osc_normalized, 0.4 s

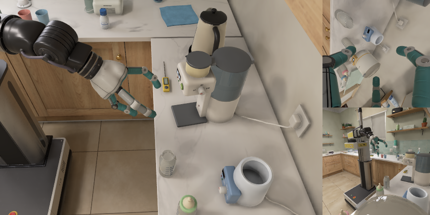R 269 768 347, 12 75 -65, 10 65 76, 93, tips 0 -55 147, 47 27 147, -47 27 147. Camera 713 772 859, -64 5 -77, 5 100 2

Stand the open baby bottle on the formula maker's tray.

[0.000, -0.004, -0.248, 0.009, -0.001, 0.000, -0.32, 0.000, 0.000, 0.000, 0.000, 0.000, 0.000, 0.000, 0.000, 0.000]
